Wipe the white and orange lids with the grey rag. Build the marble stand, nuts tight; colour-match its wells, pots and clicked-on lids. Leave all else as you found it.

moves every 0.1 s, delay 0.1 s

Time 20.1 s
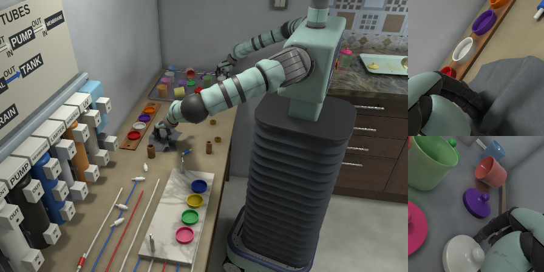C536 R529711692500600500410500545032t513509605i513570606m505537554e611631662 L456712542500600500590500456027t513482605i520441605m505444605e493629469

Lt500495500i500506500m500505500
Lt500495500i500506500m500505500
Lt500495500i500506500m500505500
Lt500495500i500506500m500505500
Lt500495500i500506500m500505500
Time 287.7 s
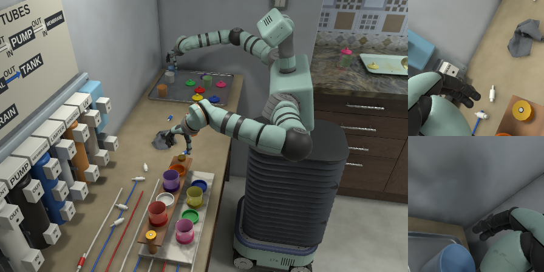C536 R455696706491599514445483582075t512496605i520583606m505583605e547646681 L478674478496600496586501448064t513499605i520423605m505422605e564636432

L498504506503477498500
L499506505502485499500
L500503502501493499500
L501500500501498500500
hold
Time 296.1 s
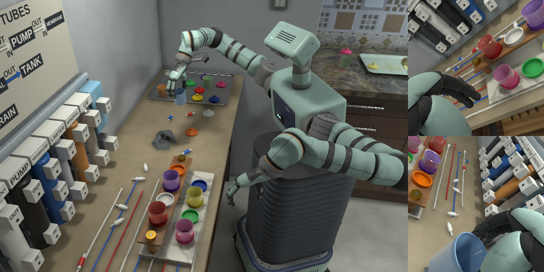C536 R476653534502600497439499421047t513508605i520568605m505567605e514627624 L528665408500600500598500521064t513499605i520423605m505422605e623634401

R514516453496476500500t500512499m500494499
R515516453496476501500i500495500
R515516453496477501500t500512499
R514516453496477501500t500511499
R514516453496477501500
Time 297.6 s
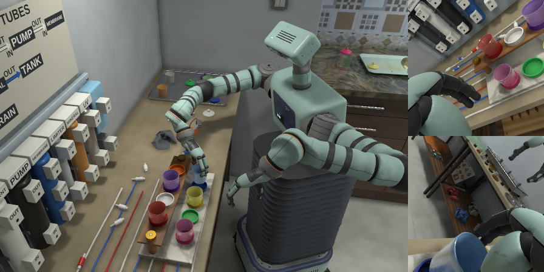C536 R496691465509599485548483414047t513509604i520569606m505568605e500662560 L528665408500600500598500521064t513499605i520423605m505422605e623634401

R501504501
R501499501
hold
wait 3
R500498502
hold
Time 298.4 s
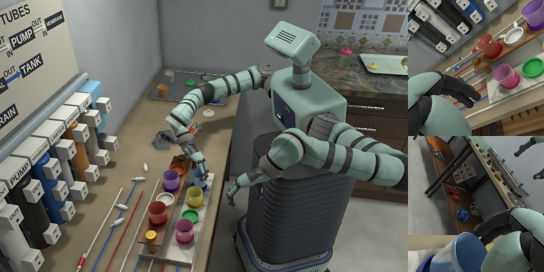C536 R496693465509599485548483414047t512509604i520569606m505568605e501665559 L528665408500600500598500521064t513499605i520423605m505422605e623634401

R501498502
hold
hold
R500502502
R499507502501500501500
R500510502
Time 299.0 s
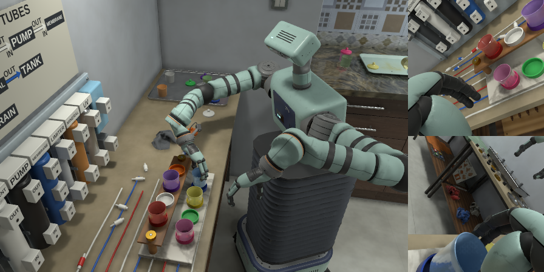C536 R496694465509599485548483414047t512509604i520569606m505568605e501665559 L528665408500600500598500521064t513499605i520423605m505422605e623634401

R501510501
R501507501
R501504502
R501502502
hold
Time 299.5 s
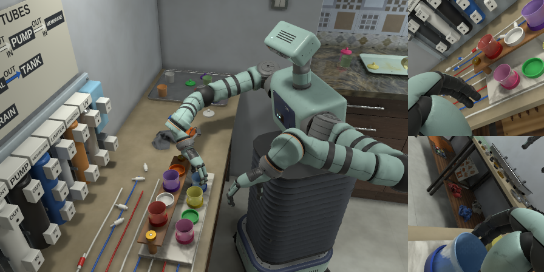C536 R495699465508599486548484414047t512509604i520569606m505568605e501668559 L528665408500600500598500521064t513499605i520423605m505422605e623634401

R501499501
hold
Rt500508500i500496500m501496499
Rt500503500i500499500m500498500
Rt500499500i500501500m500501500
Rt500499500i500502500
Rt500498500i500502500m500502500
Rt500498500i500503500m500503500
Rt500495500i500506500m500507500
Rt500490500i500510500m500511500
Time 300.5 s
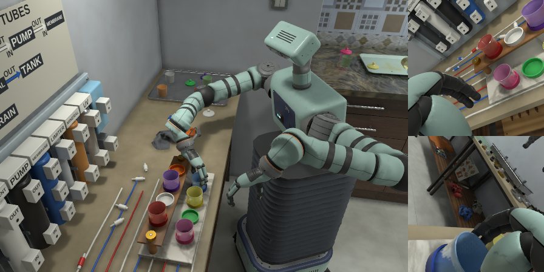C536 R495699465508599486548484414051t512507605i520571606m505570605e501668559 L528665408500600500598500521064t513499605i520423605m505422605e623634401

Rt500490500i500510500m500511500
hold
hold
hold
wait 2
R501496501
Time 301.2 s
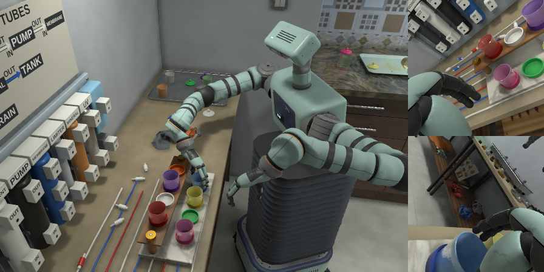C536 R495699465508599486548484414075t512495605i520583606m505583605e501668559 L528665408500600500598500521064t513499605i520423605m505422605e623634401

R501488501
R501479503
R500472508500501500500
R497469515500503500500e493481513
R494474526501505500500
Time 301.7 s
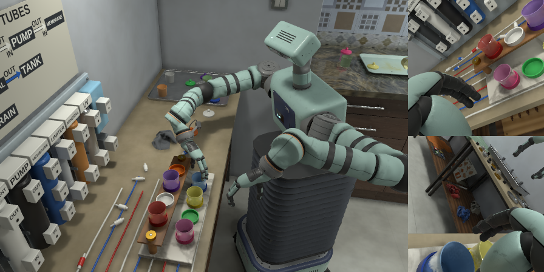C536 R495690467508599486547484413075t512495605i520583606m505583605e500664560 L528665408500600500598500521064t513499605i520423605m505422605e623634401

R491481536501507499500
R489487543501508499500
R489493546502509499500
R488497548502510499500
R487499550502510499500
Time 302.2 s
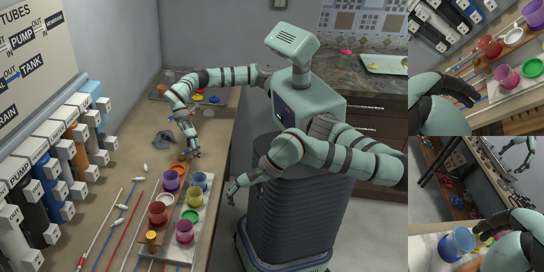C536 R490683486506599487535486407075t512495605i520583606m505583605e496658580 L528665408500600500598500521064t513499605i520423605m505422605e623634401

R487501551502510499500
R487502551502510499500
R487502551502510499500e511495544
R487503552503510499500
R487502552503511499500
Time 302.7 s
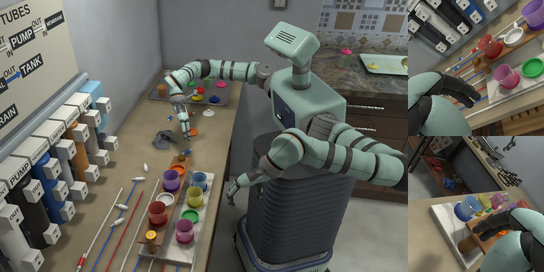C536 R481684516505599489514489402075t512495605i520583606m505583605e500657607 L528665408500600500598500521064t513499605i520423605m505422605e623634401

R487502551502511499500
R486502551502510499500
R486502551502510500500
R487502551502510500500
R487502550502510500500
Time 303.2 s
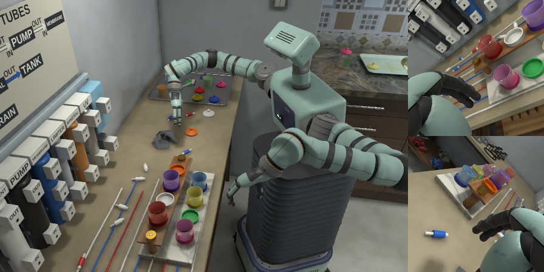C536 R474686541504600491496491400075t512495605i520583606m505583605e511654628 L528664408500600500598500521064t513499605i520423605m505422605e623634401

R487501550502511499500
R487501550502511499500
R487502550502510500500
R487502550502510500500
R487501550502510500500e519489513
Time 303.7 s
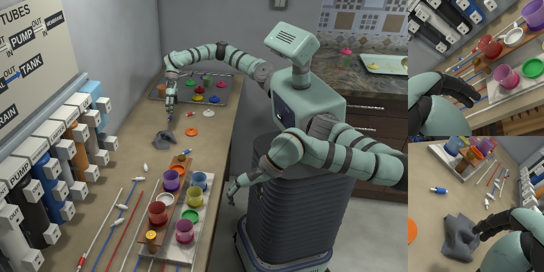C536 R465687572503600494474495404075t512495605i520583606m505583605e524650642 L528664409500600500598500521064t513499605i520423605m505422605e623634401

R488501550502511500500
R488502550502511501500
R487502550502510501500
R487501550502510500500
R487501549502511500500
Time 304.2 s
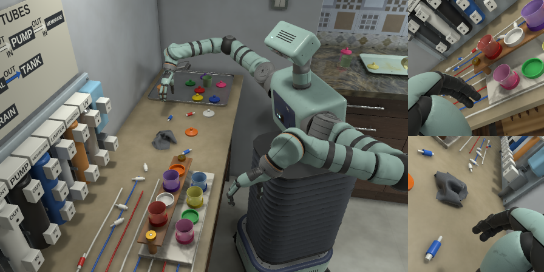C536 R458689600502600496455497411075t512495605i520583606m505583605e533645648 L528664409500600500598500521064t513499605i520423605m505422605e623634401

R487501549502511501500
R488502550502510501500
R488502550502510500500
R487503549502511500500
R487505547502511501500
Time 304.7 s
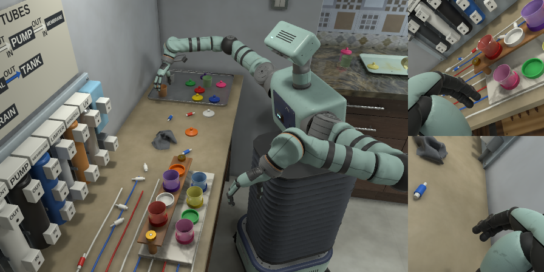C536 R450690628501600498438499422075t512495605i520583606m505583605e535646649 L528664409500600500598500521064t513499605i520423605m505422605e623634401

R489508542502509501500
R492511529502506500500
R496512516502504500500e491507496
R499507506501502501500e498500498
Re499499499
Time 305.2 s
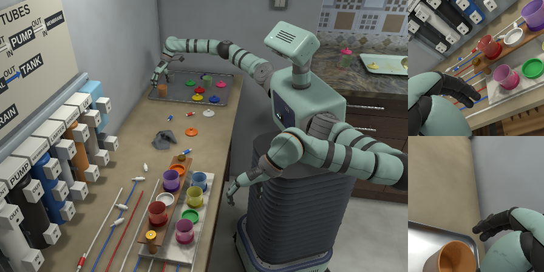C536 R445697645500600500428500430075t512495605i520583606m505583605e531651647 L527665409500600500598500521064t513499605i520423605m505422605e623634401

hold
hold
hold
hold
hold
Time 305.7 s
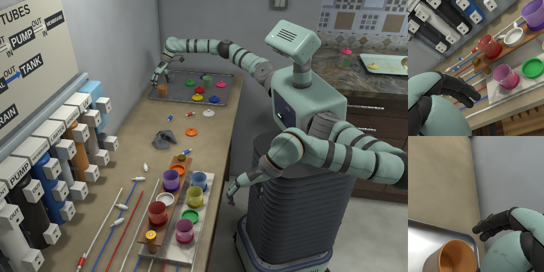C536 R445697645500600500428500430075t512495605i520583606m505583605e531650647 L527664409500600500598500521064t513499605i520423605m505422605e623633401

R501498498
hold
hold
R502503499t500501500i500499500m500499500
R503507499t500507500i500494500m500493500
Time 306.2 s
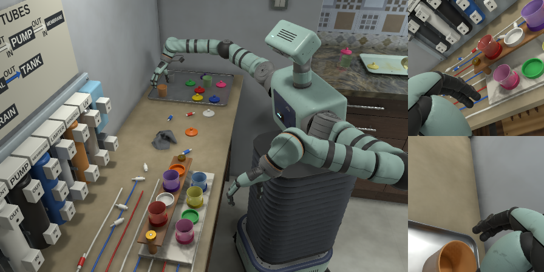C536 R445697645500600500428500430075t512495605i520583606m505583605e531650647 L528664409500600500598500521064t513499605i520423605m505422605e623633401

R502509500t500512500i500489500m500488500
R501509500t500511500i500490500m500488500
R501508500i500495500m500497500
R501505500t500504500m500498500
Rt500501500i500499500m500498500
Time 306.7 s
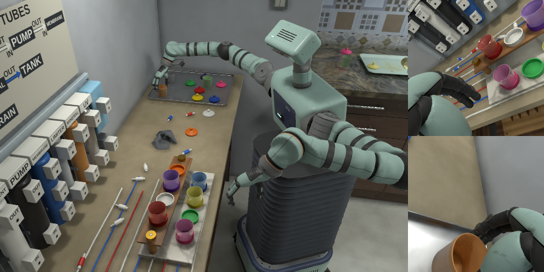C536 R445702645500600500428500430052t512507605i520572606m505572605e531652647 L527664409500600500598500521064t513499605i520423605m505422605e623633401

Rt500503500i500496500m500496500e499506500
R502498499
Rt500501500i500501500m500499500
Rt501505500i499500500m500498500
Rt501509499i499498499m500496499
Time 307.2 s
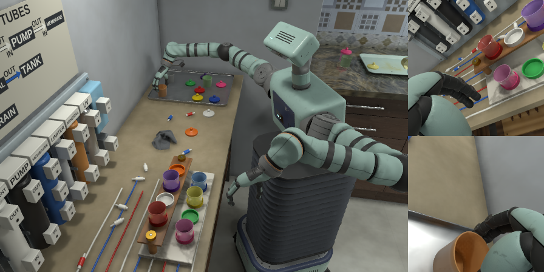C536 R445703644500600500428500430049t512508605i520570606m505569606e531654647 L527664409500600500598500521064t513499605i520423605m505422605e623634401

Rt501510499i500496500m500495499
Rt500511499i500494500m500493499
Ri500494500m500492499
hold
Rt500511499
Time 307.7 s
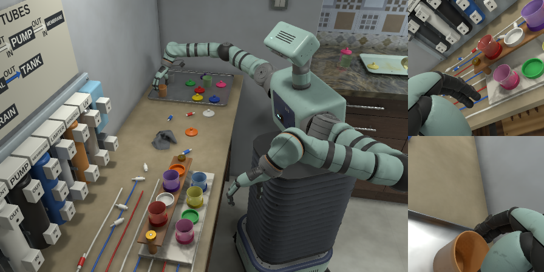C536 R445703644500600500428500430046t513510605i520569606m505568605e531654647 L527664409500600500598500521064t513499605i520423605m505422605e623634401

hold
R502498500t500510499m500494499
Ri500496500
R502498500t500509499m500495499
hold
R501498500t500508499
hold
R501493499
R502485498i499497499
